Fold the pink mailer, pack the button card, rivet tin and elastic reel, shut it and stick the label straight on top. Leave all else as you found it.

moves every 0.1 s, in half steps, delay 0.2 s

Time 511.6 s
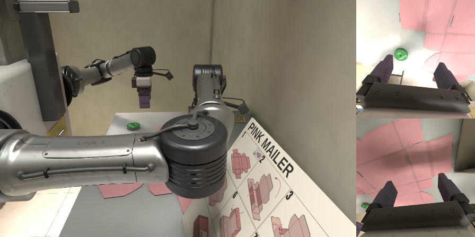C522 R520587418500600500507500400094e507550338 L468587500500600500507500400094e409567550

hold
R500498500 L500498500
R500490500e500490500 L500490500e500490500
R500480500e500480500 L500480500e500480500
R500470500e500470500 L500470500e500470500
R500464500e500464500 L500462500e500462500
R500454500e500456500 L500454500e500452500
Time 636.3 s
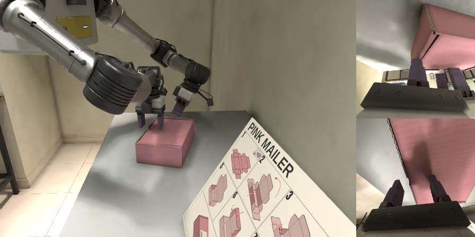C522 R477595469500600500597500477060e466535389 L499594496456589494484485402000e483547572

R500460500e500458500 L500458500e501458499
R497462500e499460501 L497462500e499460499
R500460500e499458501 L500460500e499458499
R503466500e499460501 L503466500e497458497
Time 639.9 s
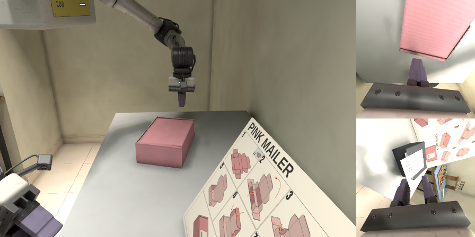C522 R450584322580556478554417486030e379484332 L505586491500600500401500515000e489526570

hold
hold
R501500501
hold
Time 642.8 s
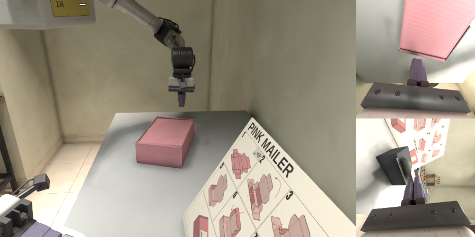C522 R451584333595518474518402495000e388497334 L505586491500600500401500515000e489526570

R530494631
R530496628500498500500
R530496628e545548518
R531498630e551558526
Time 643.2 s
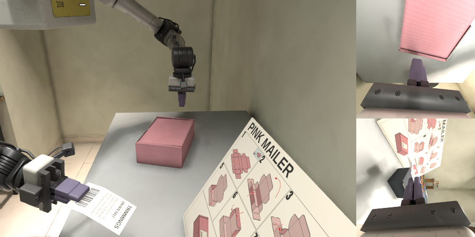C522 R457583360595518474518402495000e393504336 L505586491500600500401500515000e489526570

R531498630500498497500e554564532
R530500628e552568539
R530498628500498500500e555570547
R531498627500498500500e558570556
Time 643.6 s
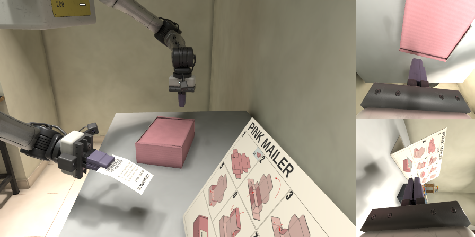C522 R464582388595517475517402496000e404517343 L505586491500600500401500515000e489526570

R530498628e557572564
R530500628500498500500e557572573
R531500630e557570581
R533500626e552564588
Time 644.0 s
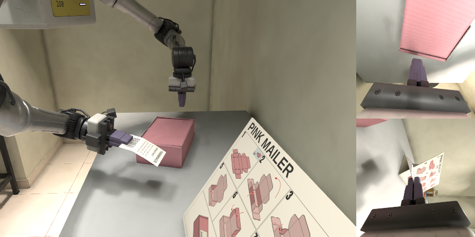C522 R471582415596518476517402496000e417532356 L505586491500600500401500515000e489526570

R531500627e551560595
R531500627500498500500e548554601
R531498627e545546603
R530498620e539538603
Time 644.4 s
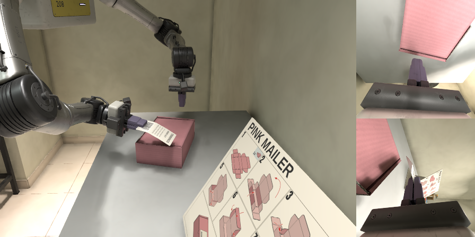C522 R478582442596518477517402496000e428545376 L505586491500600500401500515000e489526570

R526500604e529530593
R515500563e517516556
hold
hold
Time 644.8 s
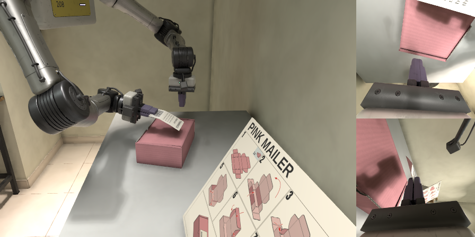C522 R483582463596517477517402496000e434552395 L505586492500600500401500515000e489526570

hold
R504510499 L496500479500502500500
R509522497 L493502454500504500500
R509530495 L491502432500506500500
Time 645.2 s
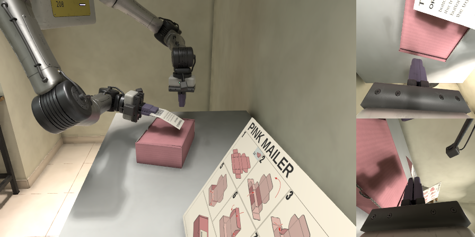C522 R483582463596518477517402496000e434552395 L505586490500600500401500515000e489526569

R506532495 L491504426500506500500e516508433
R501534499 L490506425500506500500
R497534500 L488508423500506500500
R489530502 L487512422500506500500
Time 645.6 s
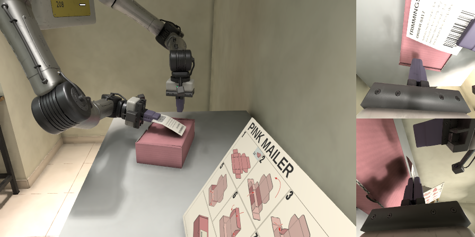C522 R485589462596517477517402496000e433553396 L503587475500600500402500519000e492528555

R484528504501500501500 L488518426500506500500
R484524504503500506500 L492530447
R487520504502500511500 L495540469499502499500
Re501498501 L498542489
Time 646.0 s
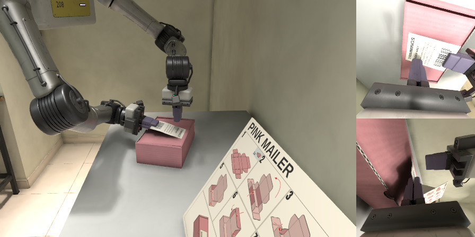C522 R482595463595519477519402495000e430555398 L500591460500600501403500523000e491531540

R499504501 L499536496
L503528500
L500522500
L497518500
